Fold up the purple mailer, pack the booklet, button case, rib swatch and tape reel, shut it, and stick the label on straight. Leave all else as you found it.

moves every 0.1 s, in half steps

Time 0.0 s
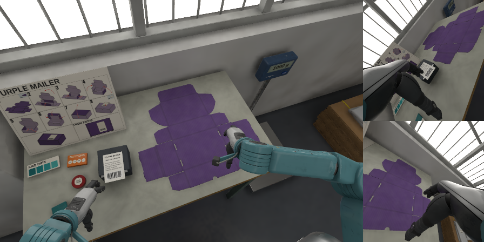C559 R549663322500600500509500600096t515488623i521606624m504606625e618625285 L443673277500600500491500400096t515512623i521394624m504394625e426675204

hold
R500496500 L500496500
R501486498e497504501 L501486498e499498508
R499472497e496502500 L501474498e497490512
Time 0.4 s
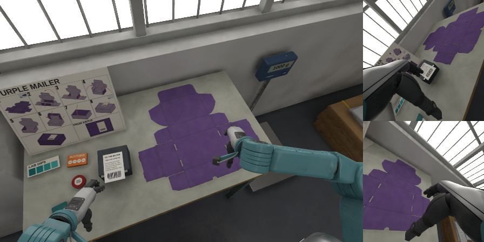C559 R549660322500600500509500600096t515488623i521606624m504606625e618625285 L443671277500600500491500400096t515512623i521394624m504394625e426675205

R499462497502500501500e493492495 L499464497e496476509
R501454498e492482493 L499456497502500501500e495464507
R501446498e491476490 L500446500e492458514
R499452497e491476490 L500450500e492460514
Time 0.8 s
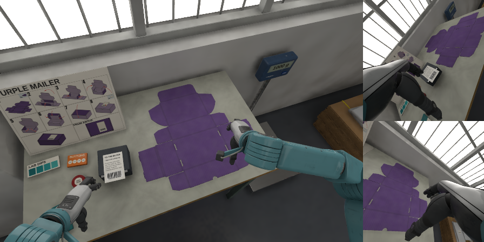C559 R549650322500600500509500600096t515488623i521606624m504606625e616622284 L443661276500600501491501400096t515512623i521394624m504394625e425668207

R500460500e491476490 L500460500e495464507
R500466500e493476491 L500466500e497468501
R499462502e494474489 L500462500e499464504
R500458500e494470489 L500458500e497458501
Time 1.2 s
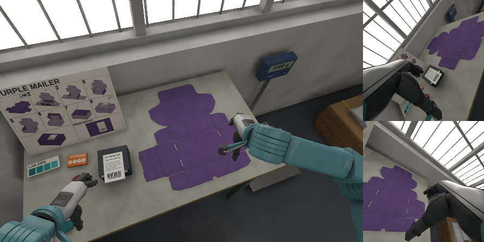C559 R548641322500600500509500600096t515488623i521606624m504606625e615616282 L443653276500600501491501400096t515512623i521394624m504394625e424660208

R500458500e494470489 L500458500e497458501
R500460500e494470489 L500458500e497458503
R500462500e493472491 L500460500e497462503
R500468500e495476491 L500468500e499468502
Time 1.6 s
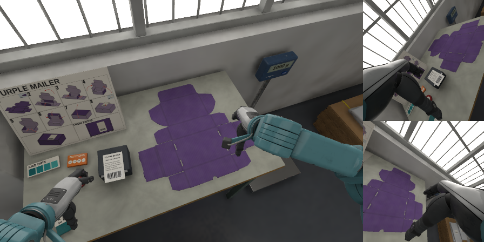C559 R548633322500600500509500600096t515488623i521606624m504606625e613610279 L443644276500600501491501400096t515512623i521394624m504394625e423651209

R499468502e493476491 L500468500e499468502
R499466502e493476491 L500466500e499466502
R500466500e493476491 L502466501e499464502
R502466501e493476491 L501464503e499464502
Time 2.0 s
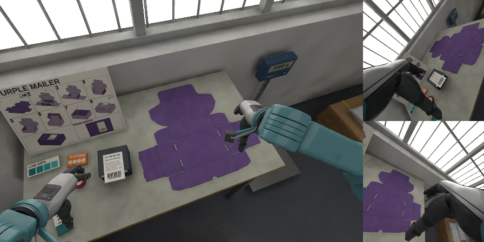C559 R548625322500600500509500600096t515488623i521606624m504606625e612604278 L443637277500600501491501400096t515512623i521394624m504394625e423644209

R502464501e490476492 L499462502498500499500e500462504
R499462502e488476491 L500462500e500462504
R499470502e490480492 L500468500e504468501
R499482502498500499500e491494494 L499480502e505482504
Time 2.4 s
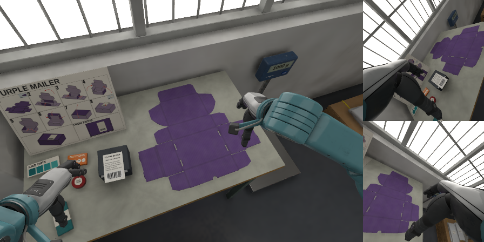C559 R548619322500600500509500600096t515488623i521606624m504606625e610600276 L443630277500600500491500400096t515512623i521394624m504394625e423636210

Re490508498 Le504496506
R501500503
hold
hold
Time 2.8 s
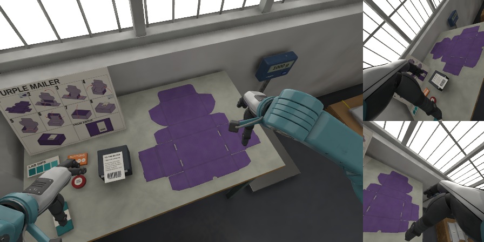C559 R549618322500600499509501600096t515488623i521606624m504606625e609601276 L443629277500600500491500400096t515512623i521394624m504394625e424636211

hold
L500498500
B505496508
B515488523
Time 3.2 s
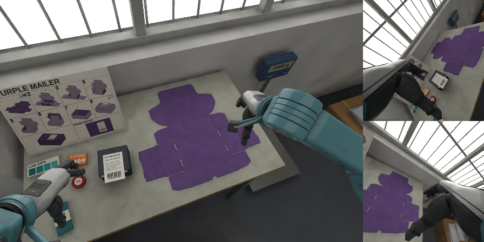C559 R547618323500600500507500600096t515488623i521606624m504606625e609601277 L442629276500600500493500400096t515512623i521394624m504394625e424636210

B526479539
B535472552
B541467561
B544466565
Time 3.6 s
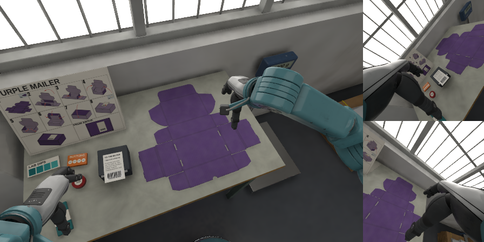C559 R540618336500600500490500600096t515488623i521606624m504606625e608601298 L444629272500600500510500400096t515512623i521394624m504394625e435636204

B542468563
B537471556
B529477544
B519485529
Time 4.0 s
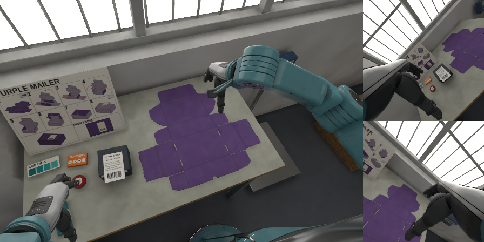C559 R530618347500600499475501597096t515488623i521606624m504606625e603601322 L445629269500600500525500403096t515512623i521394624m504394625e449636200

B508493514
B505493510
B509484521
B517472538
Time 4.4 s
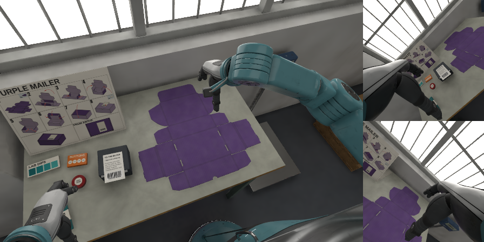C559 R526618348501600500469500595096t515488623i521606624m504606625e601601328 L447629265501600500531500405096t515512623i521394624m504394625e454636198

B525461553
B530454561
B531452564
B530454562
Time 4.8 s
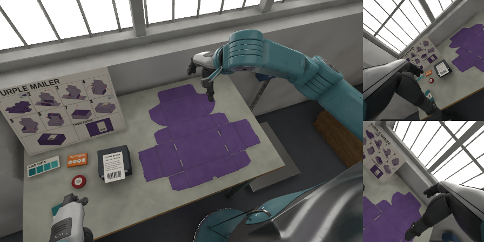C559 R520618356500600500452500588096t515488623i521606624m504606625e597601348 L457629259500600500548500412096t515512623i521394624m504394625e475636194

B527460555
B521469544
B513480528
B505492511
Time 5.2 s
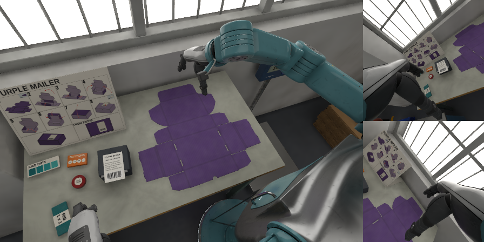C559 R515618360500600500442501581096t515488623i521606624m504606625e591601363 L464629257500600500558500419096t515512623i521394624m504394625e492636193

hold
hold
hold
hold
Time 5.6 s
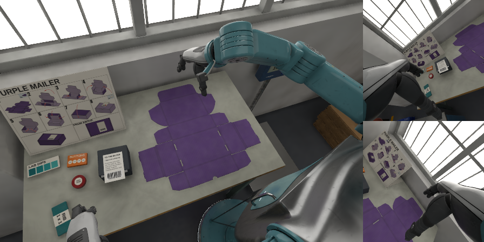C559 R515618359500600500442500582096t515488623i521606624m504606625e591601363 L463629256500600500558500418096t515512623i521394624m504394625e492636193

hold
hold
hold
R523532513501486503500e541512538 L507528535502516501500e509498488
R548564526502470505500e584522570 L516556569504532500500e511500487
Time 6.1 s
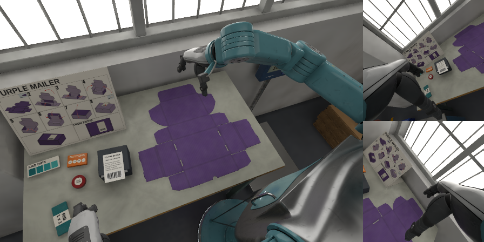C559 R516620360500600501439499579096t515488623i521606624m504606625e594601366 L464631259500600501554501416096t515512623i521394624m504394625e493635192

R560578533500464504500e599542572 L521568584506538500500e505508498
R558578532500462504500e596556557 L521566584508538501500e498514510
R557580529500462504500e594572544 L522568580506538500500e492510514
R557576529502464505500e597572532 L529566578506538500500e489500513
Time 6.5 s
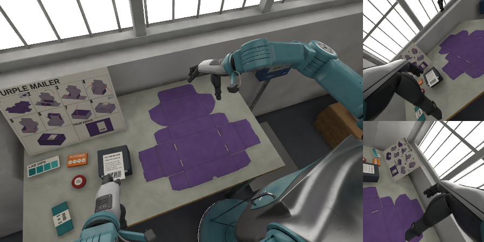C559 R529637367496600501420496560096t515488623i521606624m504606625e615613379 L468645276501600504529504404096t515512623i521394624m504394625e492636194

R558576532502464505500 L540566578508538501500e487492512
R558576534502464505500 L546564574508538501500e482484512
R556578531500464504500 L551564572508536501500e476480523
R555578530500464504500 L558562570508536501500e471478529
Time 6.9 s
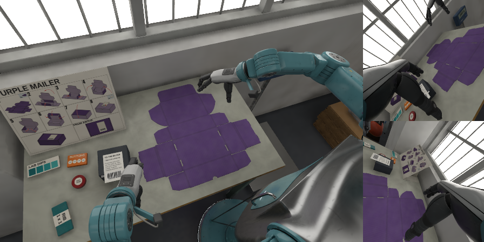C559 R541653373491600501407491536096t515488623i521606624m504606625e637625382 L478659292502600508502508400096t515512623i521394624m504394625e488633197

R556576531502464505500 L561562568506536500500e469490539
R556576531502464505500 L560562565506534500500e481530553
R556576531500464504500 L558562566506534500500
R556576531502466505500 L561560568507536499500
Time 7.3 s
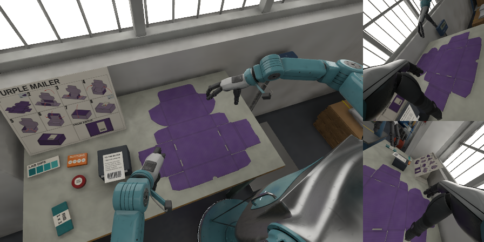C559 R553670380487599500401487510096t515488623i521606624m504606625e655630380 L490673307504599511477512403096t515512623i521394624m504394625e484638208

R556576531502466505500 L563560568506536500500
R553572530503466503500 L558556564506532500500
R533544520503478503500 L536534540504520500500
L512512513
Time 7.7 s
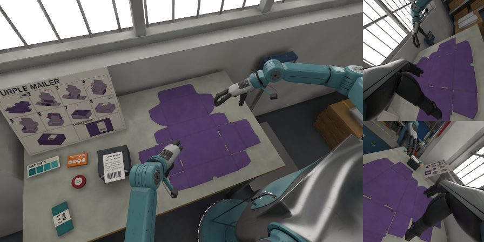C559 R563684386484599498402484488096t515488623i521606624m504606625e663633377 L502684319507599513456515411096t515512623i521394624m504394625e487652222

R500500500
hold
hold
hold
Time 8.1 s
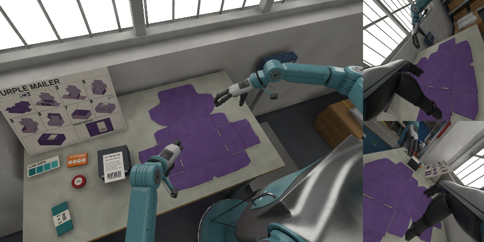C559 R563684386484599498402484487096t515488623i521606624m504606625e663633377 L502684319507599514456515412096t515512623i521394624m504394625e487652222

Re498508499
Re497524492
Re497536486
Re494540483
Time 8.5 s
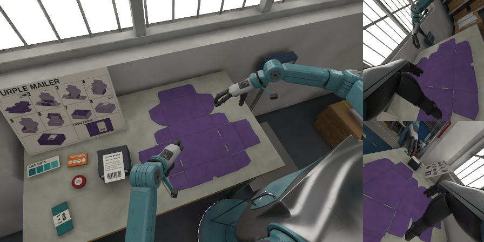C559 R563684386484599498402484487096t515488623i521606624m504606625e663638375 L502684319507599514456516412096t515512623i521394624m504394625e487652222

Re492542482
Re490542481
Re488540480
hold
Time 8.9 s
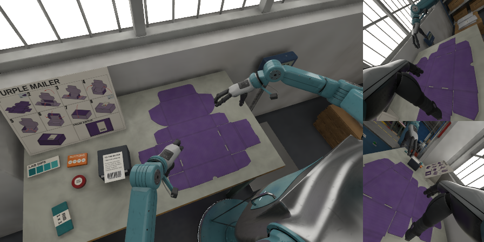C559 R563684386484599498402484487096t515488623i521606624m504606625e662647371 L502684319507599514456516412096t515512623i521394624m504394625e487652222

hold
hold
R497536501 L499536504
R495570502 L496570509
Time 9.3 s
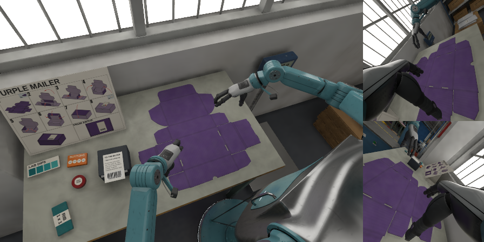C559 R563686386484599498402484488096t515488623i521606624m504606625e661648370 L502686319507599514456516412096t515512623i521394624m504394625e487653222

R492586503 L496586509
R491584505 L494584510
R494584504 L494584509
R495580502 L496580509
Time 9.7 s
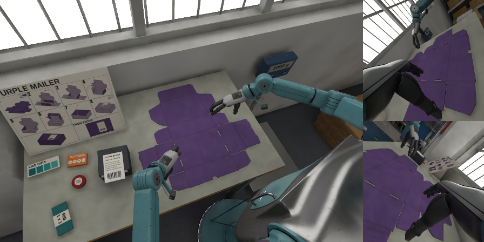C559 R561705387484599498402484487096t515488623i521606624m504606625e658655366 L501705322508599514456516412096t515512623i521394624m504394625e492659224

R496560500 L500560506
R497540497 L500538504
R499528497501500498500 L501528503
R499526497 L501526503
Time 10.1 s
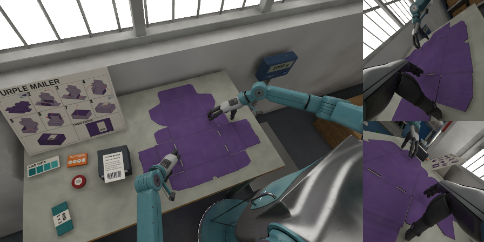C559 R561715386485599498402484487096t515488623i521606624m504606625e655658364 L501715323508599514456516412096t515512623i521394624m504394625e495663226

R500516500500500500500 L499516502
hold
L499514497
Lt499498501
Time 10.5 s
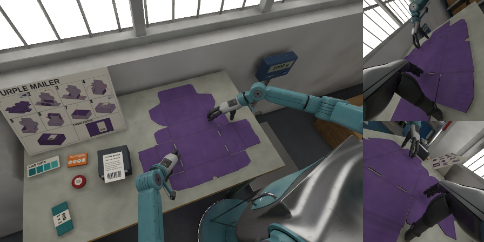C559 R560715386485599498402485487096t515487623i521606624m504606625e654659364 L501715323507599513456514411096t516514623i521394624m504394625e495663228

Rt500502501
R503506499 L501508498t499497501
R503502499 L501502498
R499500493 L502502505
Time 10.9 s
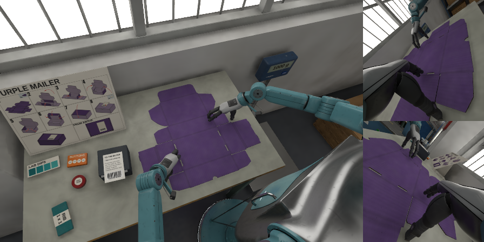C559 R560715386486599498402486487096t515487623i521606624m504606625e654659364 L501715323506599512456514411096t515513623i521394624m504394625e495663227

R495500485 L506502513t499497501
R492502482 L509502516
R493502486 L511502515
R492502499 L517502505t500495502
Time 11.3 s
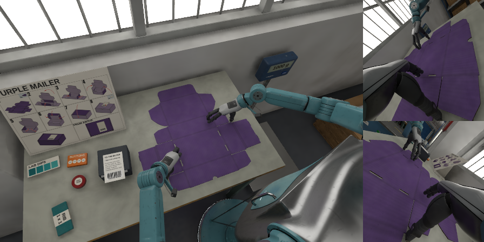C559 R559715383485599498402485487096t514487623i521606624m504606625e654659363 L502715326507599513456515411096t514514622i521394624m504394625e496664230

R489502513t502502501 L525502491
R486502525 L535502482t502495502
R484502530 L541502478
R483502532t499504501 L545504479t504497501
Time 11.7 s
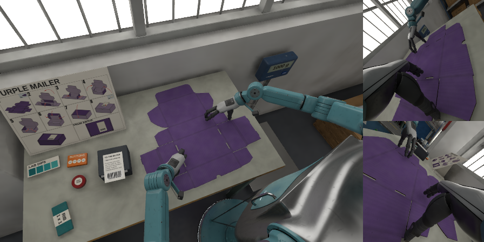C559 R557715388485599498402485487096t517486622i521606624m504606625e650659364 L509715323507599513456515412096t512512623i521394624m504394625e497664226

R482500529 L545504479t505497501
R481500525t499505502 L542502482t506497501
R484500519 L534500485
R492490514 L520492488t505497501
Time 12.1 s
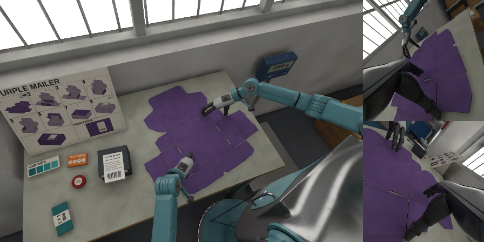C559 R553715393485599498402485487096t515488623i521606624m504606625e644658365 L517715319507599513456515412096t515512623i521394624m504394625e499665222

R498474510t500504501 L508474490
R501438507t500502501 L500438494t502499501
R501412503t500498499 L499414497t498502500
R502436501t500497499 L500438500t497503499
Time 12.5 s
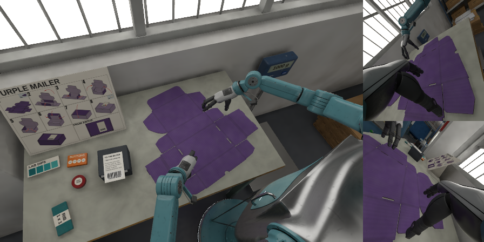C559 R553703394485599498402484487096t515490624i521606624m504606625e647654368 L518704318507599514456516412096t518509624i521394624m504394625e496662220

L500476500500500500500
Rt500499500 L500498500
R498500499
hold
R500500500
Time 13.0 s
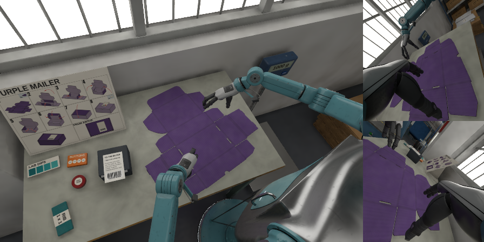C559 R553700394485599498402484487096t515488623i521606624m504606625e647653369 L518701318507599514456516412096t515512623i521394624m504394625e495661220

hold
Ri499500500m500495500
Ri497500500m500471496
Ri496500500m501446477
Ri495500500m502447460
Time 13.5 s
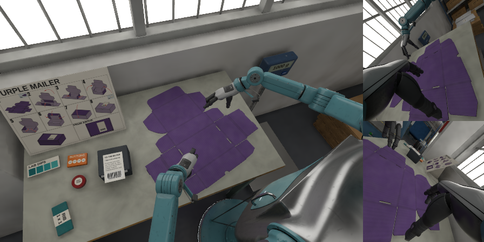C559 R553701394485599498402484487088t515488623i519606624m505577620e647653369 L518701318507599514456516412096t515512623i521394624m504394625e496661220

Rm502467455
Rm501488470
hold
hold
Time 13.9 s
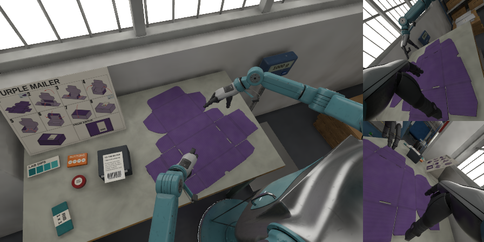C559 R553701394485599498402484487071t515488623i515605624m506543576e647653369 L518701318507599514456516412096t515512623i521394624m504394625e496661220

Rm500500499
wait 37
R516506483500494500500t500503501i500491502 L514514536494512504500
R533512466501488498500t500509502i500485502 L528530571491522507500
R542518461501486498500t500511501i500484497 L534536589490526509500
